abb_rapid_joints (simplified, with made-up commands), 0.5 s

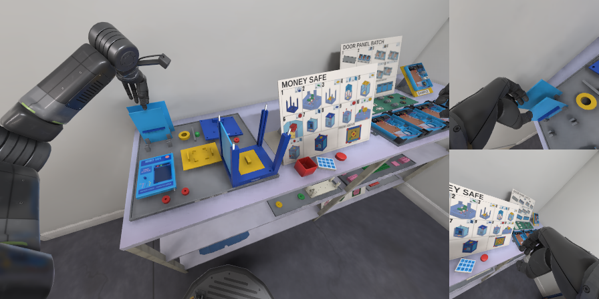R joints 131 69 -87 116 67 -92 61, 498 -351 304, 25 -9 -96, 91 -33 26, 20, tips 15 29 124, 21 64 125, 4 64 125, -13 65 121, -28 67 109. L joints 98 55 -65 90 50 -100 48, 585 410 196, -6 17 -98, -88 -48 -3, 22, tips 15 -28 124, 21 -65 125, 4 -65 126, -13 -66 122, -28 -68 110. Torso joints 189. Base. Head 12 38. Camera 155 18 471, 67 16 -73, 20 -98 -3
T_ROB_R: MoveAbsJ [130.8,68.6,-86.5,115.7,67.3,-92.3,61.2], v10, fine, tool0;
T_ROB_R: g_MoveTo 19.9;
T_ROB_R: Set_thumb [14.7,29.2,124.1];
T_ROB_R: Set_index [20.6,64.3,125.1];
T_ROB_R: Set_middle [4.4,63.9,125.4];
T_ROB_R: Set_ring [-12.8,64.9,121.4];
T_ROB_R: Set_little [-27.6,66.6,109.4];
T_ROB_L: MoveAbsJ [97.9,55.0,-65.1,90.0,50.4,-99.9,48.2], v10, fine, tool0;
T_ROB_L: g_MoveTo 21.8;
T_ROB_L: Set_thumb [15.2,-28.4,124.3];
T_ROB_L: Set_index [21.1,-65.4,125.3];
T_ROB_L: Set_middle [4.4,-65.1,125.6];
T_ROB_L: Set_ring [-12.6,-65.9,121.8];
T_ROB_L: Set_little [-27.8,-67.9,109.6];
Set_torso [188.6];
Set_base [0.0,0.0,0.0];
Set_head [11.6,38.0];

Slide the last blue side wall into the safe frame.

T_ROB_R: g_MoveTo 19.7;
T_ROB_R: Set_thumb [14.7,29.1,124.1];
T_ROB_R: Set_index [20.9,63.7,125.1];
T_ROB_R: Set_middle [4.4,63.4,125.4];
T_ROB_R: Set_ring [-12.7,65.0,121.4];
T_ROB_R: Set_little [-27.9,66.3,109.6];
T_ROB_L: MoveAbsJ [95.5,55.9,-65.4,91.3,49.8,-98.2,49.5], v20, fine, tool0;
T_ROB_L: Set_thumb [15.4,-28.4,124.4];
T_ROB_L: Set_index [21.1,-65.3,125.6];
T_ROB_L: Set_middle [4.4,-64.9,125.3];
T_ROB_L: Set_ring [-12.7,-66.0,121.8];
T_ROB_L: Set_little [-27.7,-68.5,109.6];
